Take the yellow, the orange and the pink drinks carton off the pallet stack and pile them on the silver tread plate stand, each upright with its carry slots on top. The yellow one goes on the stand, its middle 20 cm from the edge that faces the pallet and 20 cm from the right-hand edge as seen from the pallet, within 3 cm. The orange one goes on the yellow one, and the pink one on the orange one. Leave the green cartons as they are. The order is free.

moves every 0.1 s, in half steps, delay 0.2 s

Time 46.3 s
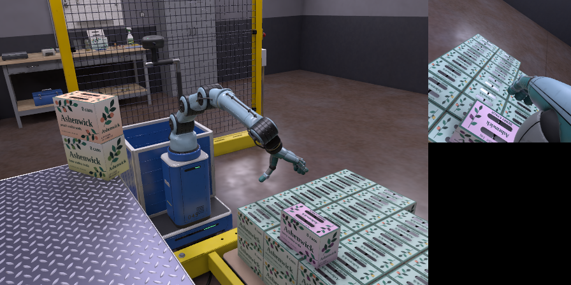C522 R562667556491600503585506553114t518462629i525649630m505649631r485649627l465644605e493600631

R591578492
R570560494
R547538496
R524520495
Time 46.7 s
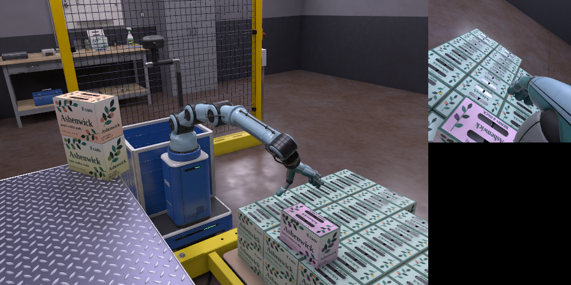C522 R579683554491600503584506554114t518462629i525649630m505649631r485649627l465644605e505623625

hold
hold
hold
hold
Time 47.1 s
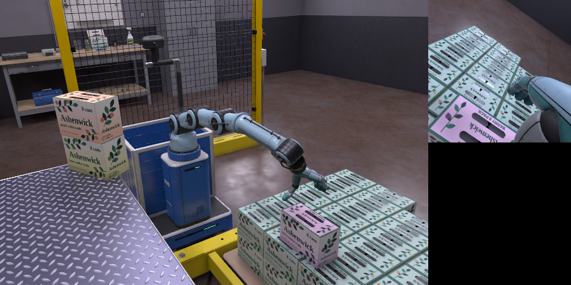C522 R582686554491600503584506554114t518462629i525649630m505649631r485649627l465644605e507628624

hold
hold
R500498500
R500496500
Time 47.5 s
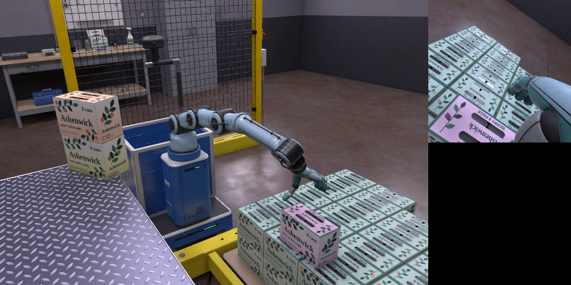C522 R583685554492600503584506554114t518462629i525649630m505649631r485649627l465644605e507628624

hold
hold
hold
R506510504
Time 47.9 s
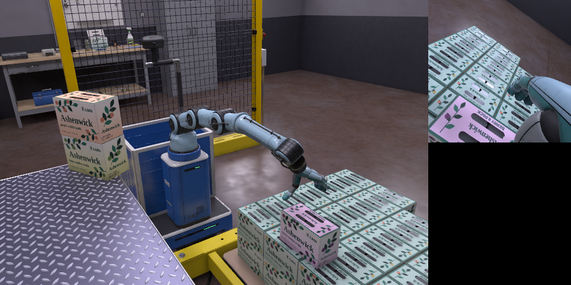C522 R583685554492600503584506554114t518462629i525649630m505649631r485649627l465644605e507628624

R513524509
R526552517
R533576522
R533598522
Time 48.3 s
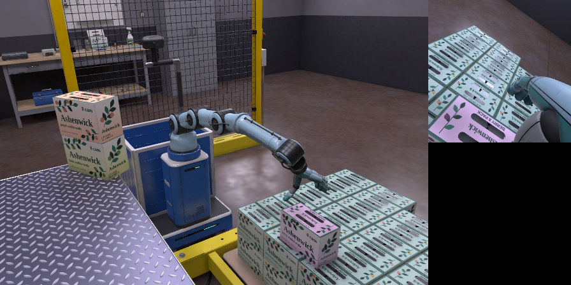C522 R584688555492600503584506554114t518462629i525649630m505649631r485649627l465644605e508628625

R528610518
R519612513
R513610509
R507596506
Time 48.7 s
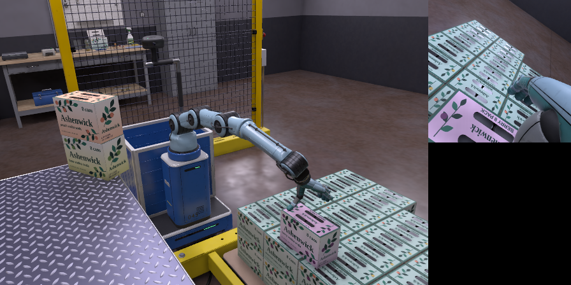C522 R589702558491600503584506554114t518462629i525649630m505649631r485649627l465644605e510631626

R504578503
R501556502
R500536500
R500522500
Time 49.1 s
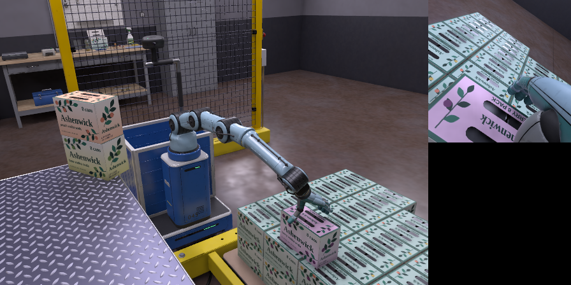C522 R590718559491600503584506554114t518462629i525649630m505649631r485649627l465644605e512639625

hold
hold
hold
hold
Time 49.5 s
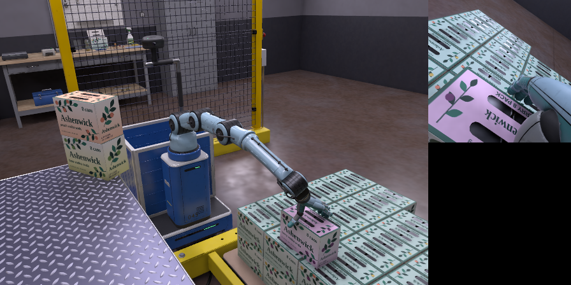C522 R590721559491600503584506554114t518462629i525649630m505649631r485649627l465644605e512641625

Rt505502506i502495505m500496506r499496505
Rt507513512m499494506r499489506
Rt506511511i503489507m499492506r497486506
Rt497518510i504491505m497494505r495486506
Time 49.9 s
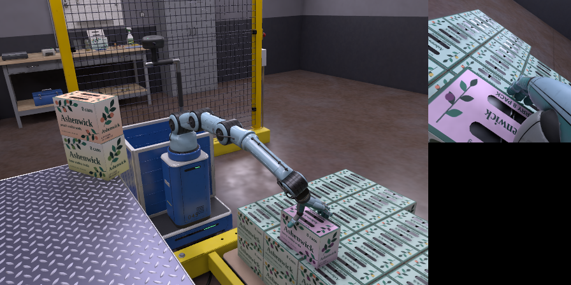C522 R590721559492600503584506554114t522466635i526646634m505646636r484645631l465644605e512641625

Rt491533511i505486506m498486504r494485505
Rt489538509i503488505m500486503r501494505
Rt494539506i496495504m502485503r504495504
Rt501539501i495495504m502495505r505495504
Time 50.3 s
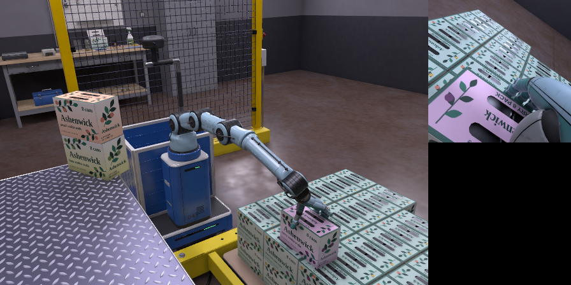C522 R591721559492600503584506554114t516498649i531635640m502634641r480632637l465644605e513641625

R497500499t501539500m502493504r503489504
Rt502538499i498486505m501488504r501485504
R500502500t499538497
Rt497539496
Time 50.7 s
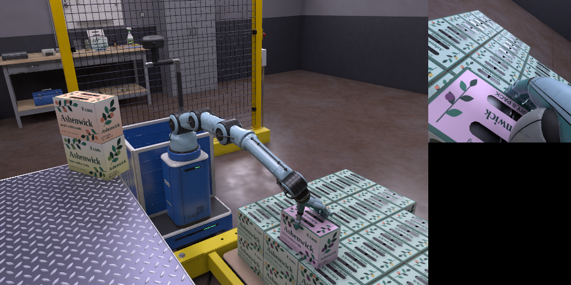C522 R590721558493600503584505554113t515507650i528639640m503637642r483635638l465644605e512641625

R500500500499500503500t494539496
Rt493539495
Rt491540495
R500498500t489540495i499486505
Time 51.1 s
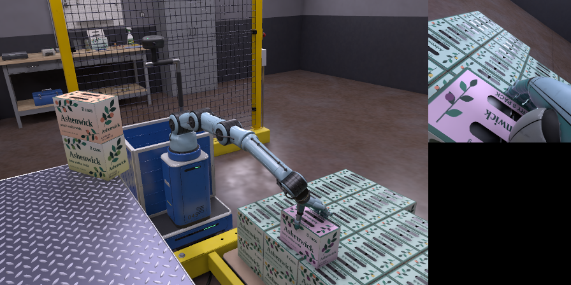C522 R590721559493600503584504554112t514507650i528637640m503636642r482634638l465644605e512641625

R499496498
R499492498
R501490497
R501486497
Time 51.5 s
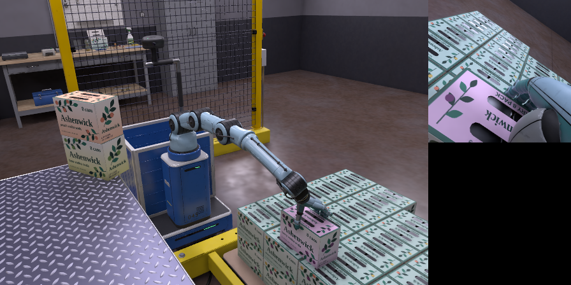C522 R590721559493600504584504554113t513506649i528637640m503636642r482634638l465644605e512640625

R501484497
R501482497
R501480497
hold
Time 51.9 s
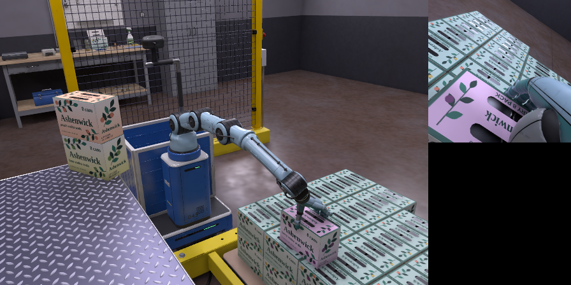C522 R590721559492600504584504554112t511506649i528637640m503636642r482635638l465644605e512640625

R501478497
R502476499
R502476499
R502474499
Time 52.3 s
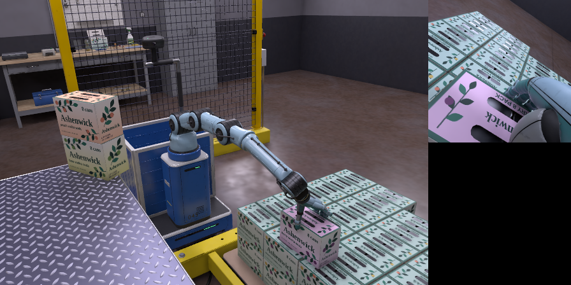C522 R590721559492600504584505554112t508506649i528636641m503636642r482635638l465644605e512640625

hold
R501472497
hold
R502472499
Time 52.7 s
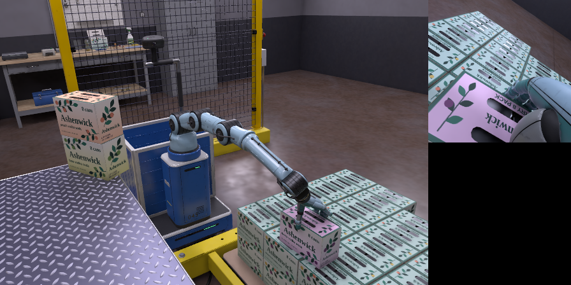C522 R590720559491600504584506554112t506506648i528636641m503636643r482635638l465644605e512641625

R502470499
hold
R502470499
R502470499
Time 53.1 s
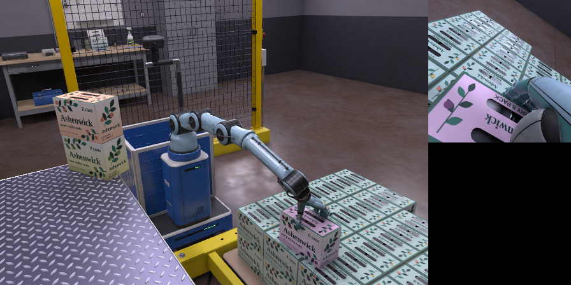C522 R590720559490599503584507554112t505506648i528635641m503636643r482635638l465644605e512641625

R502468499
hold
R502454499
R502458499499500494500
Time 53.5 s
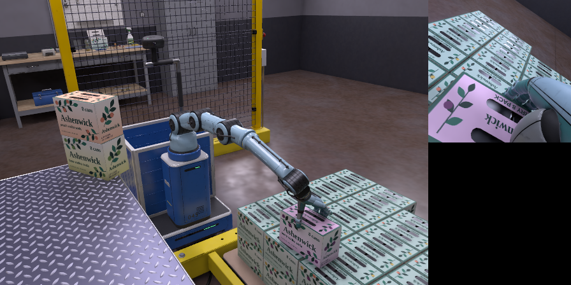C522 R590718559490599503584507554112t505506648i528635641m503636643r482635638l465644605e512640625

hold
hold
hold
R500474500
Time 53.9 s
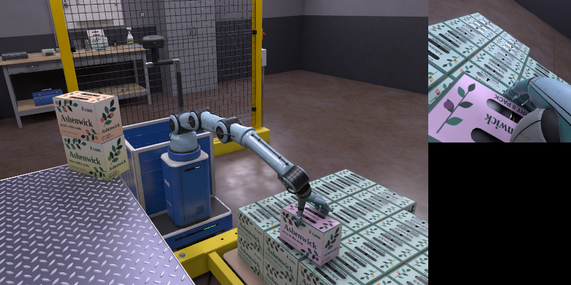C522 R590716559491600503584506554112t505506648i528635641m503635643r482635638l465644605e512638625

R497466499
R493454499
R487442500
R480428500
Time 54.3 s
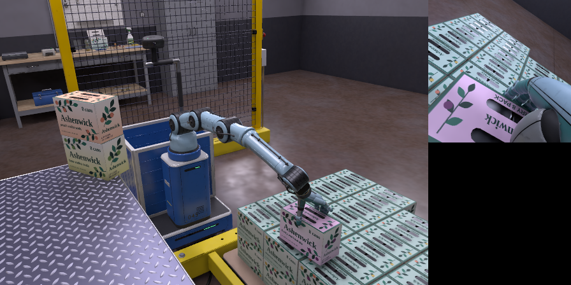C522 R590715559491600503584506554112t505506648i528635641m503636643r482635638l465644605e512638625

R472414502
R461400503
R453388504
R444372504
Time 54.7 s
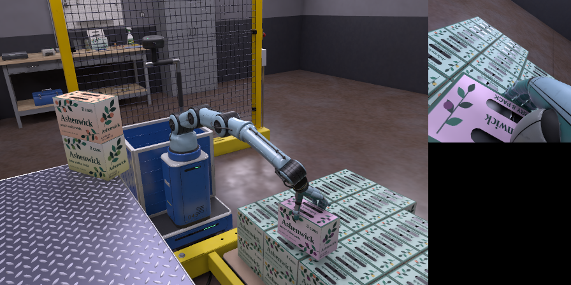C522 R585706559491600503584506555112t505506648i528635641m503636643r482635638l465644605e509628627

R435358504498502496500
R425344504498508496500
R417334506498514496500
R408324506498524496500
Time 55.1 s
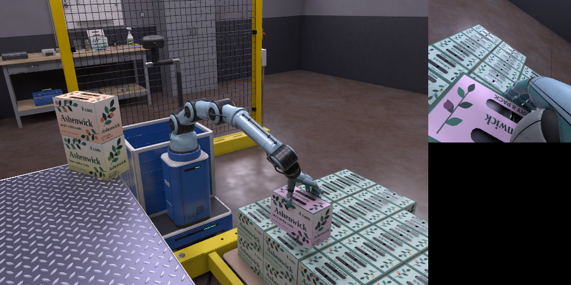C522 R576688559491600503584506554112t505506648i528635641m503636643r482635638l465644605e502612630

R404320507500534496500
R404322507500544496500
R404326507500552496500
R407334508498556496500
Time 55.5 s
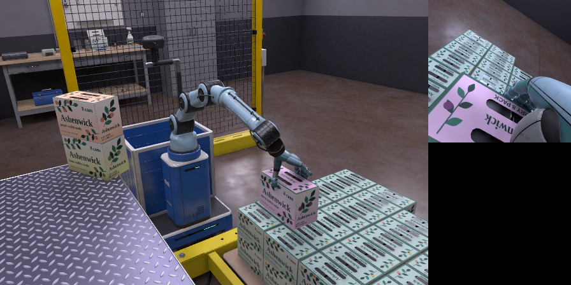C522 R561664560492600505592506539112t505506648i528635641m503635643r482635638l465644605e490591637

R409340508498560496500
R410344507498560496500
R410344507498560496500
R409346508498560496500
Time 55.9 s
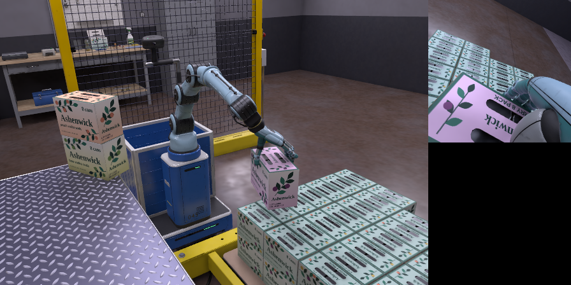C522 R546642561494599508600505508112t504506648i528635641m503635643r482635638l465644605e477572650

R407348508496560497500
R405350509496560497500
R404350507496560497500
R404352507496560497500
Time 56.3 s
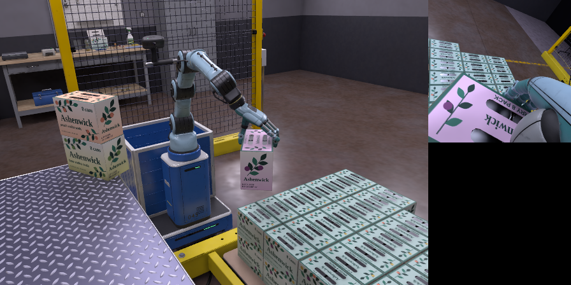C522 R534624562497599510597505478112t504506648i528635641m503635643r482635638l465644605e469562660

R402354508497560499500
R400354509497560499500
R398356508496560500500
R398356508496560500500
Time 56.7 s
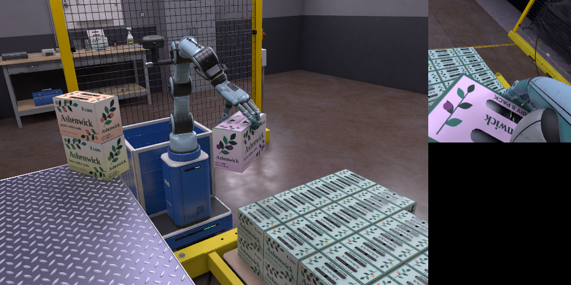C522 R519604563501599511585505447112t504506648i528635641m503635643r482635638l465644605e461553673

R396358509496560500500
R396360509496560500500
R392362509496560500500
R390364510496560502500
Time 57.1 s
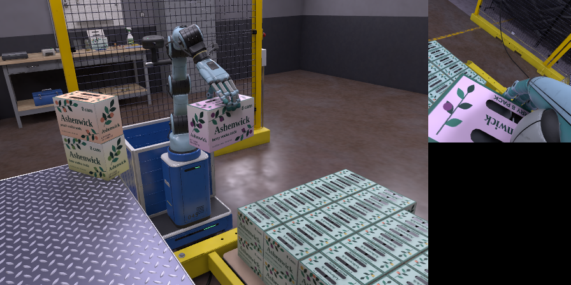C522 R500582565505599511559506419112t504506648i528635641m503635643r482635638l465644605e454546685

R387366509495560503500
R385370510495560503500
R383372509495560504500
R379376510497560504500
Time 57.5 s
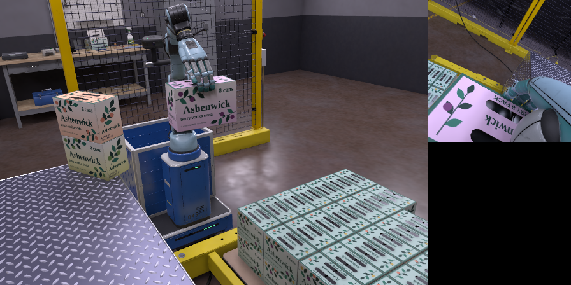C522 R483564566509599509529506404112t504506648i528635641m503635643r482635638l465644605e450544690

R376380509497560504500
R373386511497560504500
R368390511497560504500
R360396513498558505500
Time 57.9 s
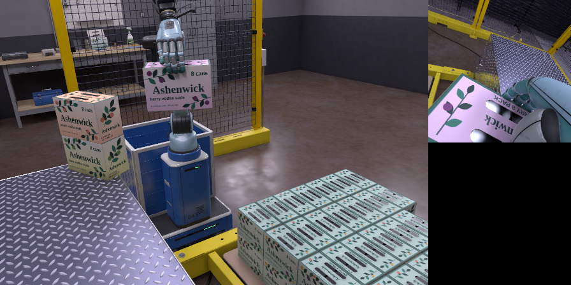C522 R466550567512599506500506400112t504506648i528635641m503635643r482635638l465644605e448544690

R351402512498556505500
R343412514498550505500
R337424515498544505500
R337442515499534507500
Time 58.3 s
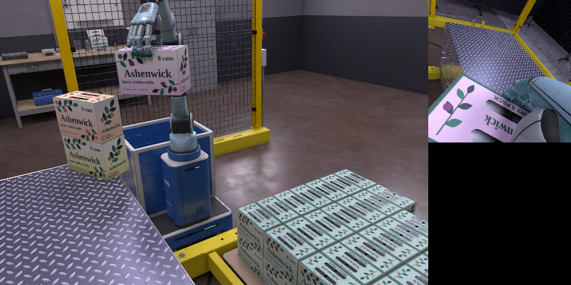C522 R441534569514599502465506407112t504506648i528635641m503635643r482635638l465644605e444546681

R337458515501526506500
R339478514501516506500
R339494514
R344510516
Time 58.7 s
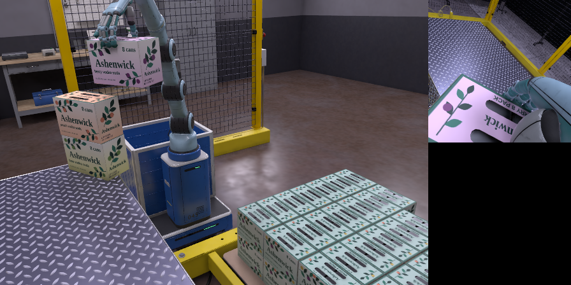C522 R416528570514599499449506414112t504506648i528635641m503635643r482635638l465644605e434552669

R353520516500502504500
R371524516
R390524514
R410520511
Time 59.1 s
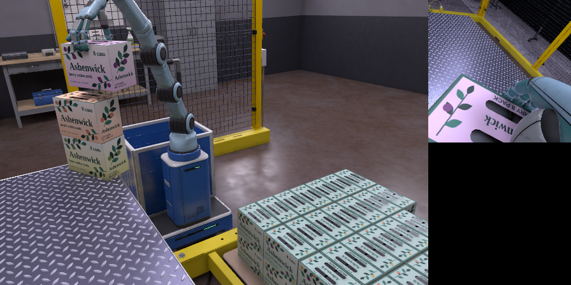C522 R394531572514599500448507415112t503506648i528635641m503635643r482635638l465644605e425554668

R429514509
R451504508
R468496506
R483490506
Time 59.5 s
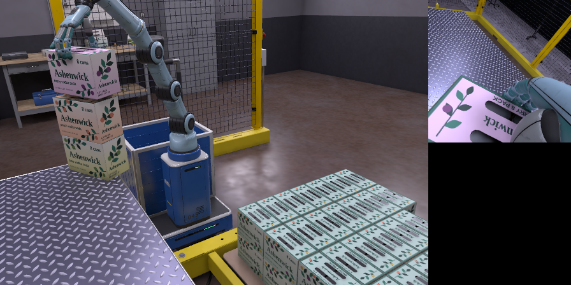C522 R380537573514599500448507415112t503506648i528635641m503635643r482635638l465644605e420552673

hold
hold
hold
R500482504499500507500
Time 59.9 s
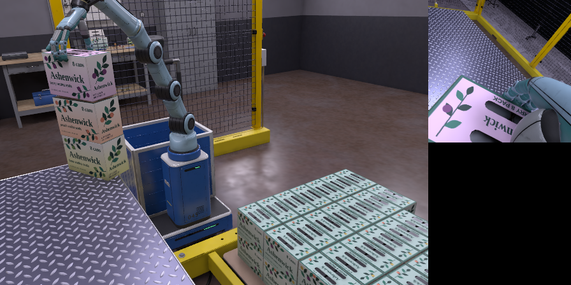C522 R377539573514599500448507415112t503506648i528635641m503635643r482635638l465644605e419552674

R500482504500500509500
R501484506497500508500
R502488508494500507500
R502492510494502505500
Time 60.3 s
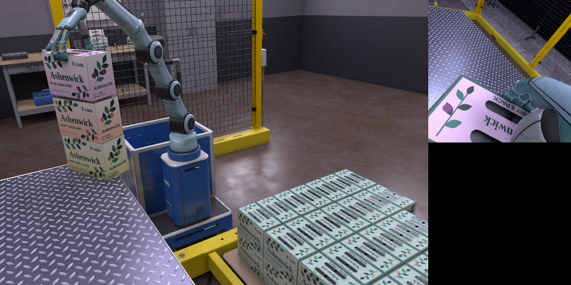C522 R377539573512599500448506415112t503506648i528635641m503635643r482635638l465644605e420552675

R502494508493502503500
R501496506
R500496504
R500496504
